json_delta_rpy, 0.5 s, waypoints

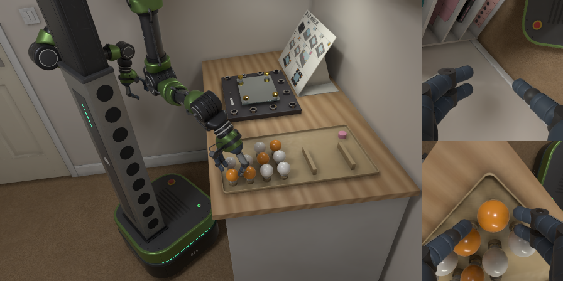R 54 -570 874, 0 1 -100, -22 98 1, 48, tips 0 -33 145, 12 32 146, -12 32 146. L 163 220 842, 39 0 -92, -92 0 -39, 46, tips 0 32 145, 12 -31 147, -12 -30 147. Base. Camera -439 -1171 1594, 46 65 -61, 75 -65 -12

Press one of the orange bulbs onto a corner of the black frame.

{"right": {"position": {"x": -0.2, "y": -0.4, "z": -21.4}, "rotation": {"roll": -0.1, "pitch": 0.0, "yaw": 0.0}, "grip": 0.35, "thumb": {"thumb_x": 0.0, "thumb_y": 4.0, "thumb_z": 0.0}, "index": {"index_x": 0.0, "index_y": -3.0, "index_z": 0.0}, "middle": {"middle_x": 0.0, "middle_y": -4.0, "middle_z": 0.0}}, "left": {"position": {"x": 0.0, "y": 0.1, "z": 0.0}, "rotation": {"roll": 0.0, "pitch": 0.1, "yaw": 0.0}, "thumb": {"thumb_x": 0.0, "thumb_y": 0.7, "thumb_z": 0.4}, "index": {"index_x": 0.0, "index_y": -0.1, "index_z": -0.1}, "middle": {"middle_x": 0.0, "middle_y": -0.4, "middle_z": -0.3}}, "base": {"forward": 0.2, "left": 0.0, "turn_left": 0.0}}
